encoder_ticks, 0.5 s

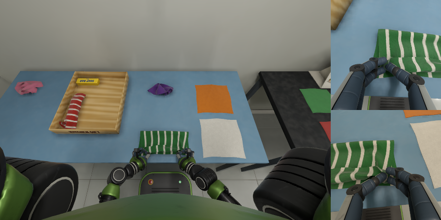R joints -38 -46 118 26 -19 91, 291 -116 41, 70 -4 -72, -2 -100 3, 0, tips 0 -7 142, 12 8 145, -12 8 145. L joints -6 -47 117 64 -43 40, 293 135 42, 70 -4 -72, -2 -100 3, 0, tips 0 7 144, 12 -6 146, -12 -6 145. Torso joints 691. Base. Head 0 60. Camera 95 -1 880, 50 0 -87, 0 -100 0
1613,1524,3388,2347,1836,3087,0,0,-7,142,12,8,145,-12,8,145,1977,1511,3382,2780,1564,2499,0,0,7,144,12,-6,146,-12,-6,145,691,0,0,2048,2047,2734

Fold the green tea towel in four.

1456,1519,3344,1769,1918,3708,0,0,-5,142,12,6,144,-12,6,144,2020,1502,3336,2871,1558,2355,0,0,2,142,12,-2,144,-12,-3,144,691,0,0,2048,2047,2733
